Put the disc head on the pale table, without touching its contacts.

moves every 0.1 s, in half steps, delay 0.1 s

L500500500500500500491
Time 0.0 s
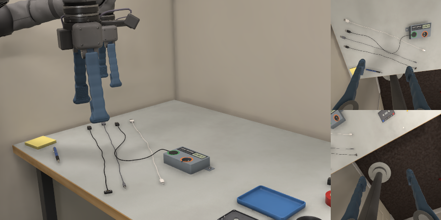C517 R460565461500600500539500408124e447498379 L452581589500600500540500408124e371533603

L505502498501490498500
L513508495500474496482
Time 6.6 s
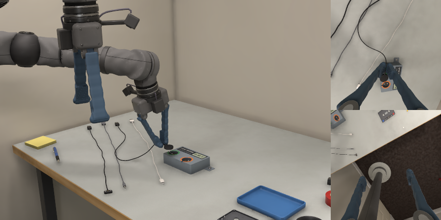C517 R460565461500600500539500408124e447498379 L490626568516597517581477555002e398551572

L450522410508532516500
L457538422508532518500
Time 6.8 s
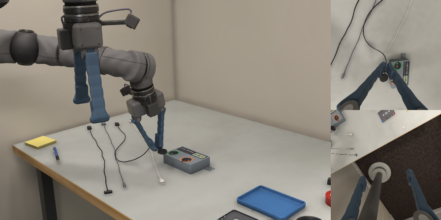C517 R460565461500600500539500408124e447498379 L486626561514597518587479546002e398549572

L467546439506532518500
L478548459507534516500
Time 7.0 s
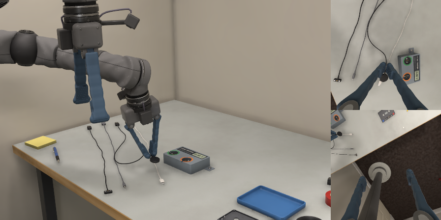C517 R460565461500600500539500408124e447498379 L481629553511598519592483536002e398550571

L486544477507532514500
L494532489505522509500
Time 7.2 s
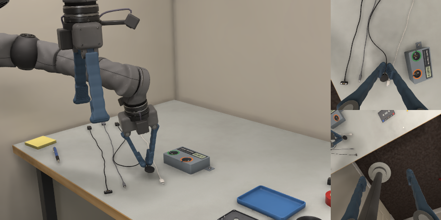C517 R460565461500600500539500408124e447498379 L479634549508598520596487527002e399553568

L498522495
L498510499
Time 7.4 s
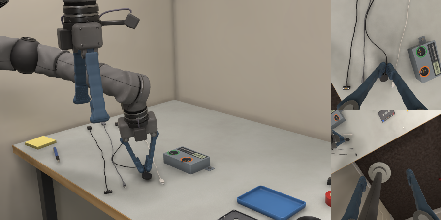C517 R460565461500600500539500408124e447498379 L478637548506597522598490518002e400555566

hold
L500502500
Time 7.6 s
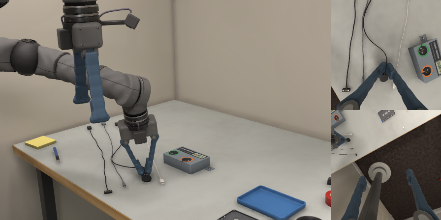C517 R460565461500600500539500408124e447498379 L478638547506597522598490517002e400555566

hold
hold
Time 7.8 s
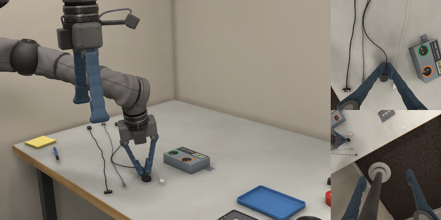C517 R460565461500600500539500408124e447498379 L478638547506597522598490517002e400556566

L500500500500500500512
hold
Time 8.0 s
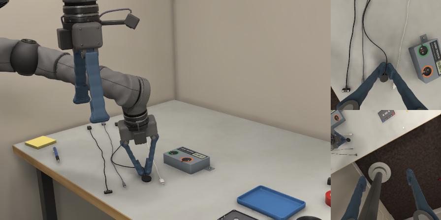C517 R460565461500600500539500408124e447498379 L478638547506597522598490517002e400556566

hold
hold
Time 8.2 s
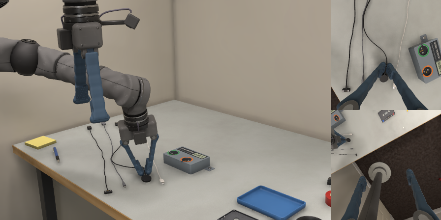C517 R460565461500600500539500408124e447498379 L478638547506597522598490517012e400556566

hold
hold
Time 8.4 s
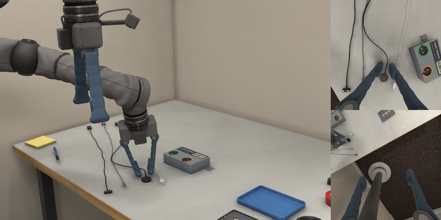C517 R460565461500600500539500408124e447498379 L478638547506597522598490517018e400556566

L500498500
L500482500
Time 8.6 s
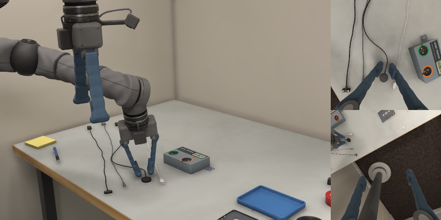C517 R460565461500600500539500408124e447498379 L478638547506597522598490517018e400556566

L500458500500500500527
L496428500
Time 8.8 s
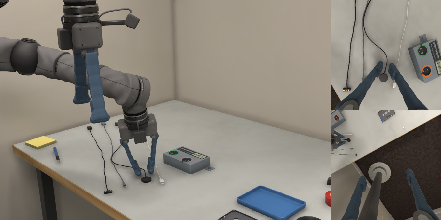C517 R460565461500600500539500408124e447498379 L478637547506597522598490517018e400555566

L489406500500500500540
L480398496499500502540
